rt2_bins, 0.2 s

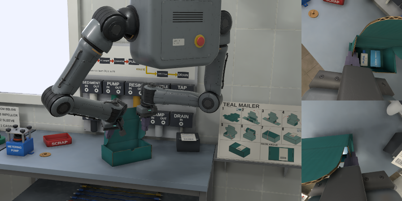R 400 -118 149, 16 0 -99, 7 -100 2, 2. L 401 86 144, 61 -6 -79, -11 -99 -1, 2. Base. Camera -1215 852 731, 83 -51 -23, -53 -85 1

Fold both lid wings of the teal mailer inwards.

0 122 132 122 131 106 110 255 122 125 122 123 107 146 255 128 128 128
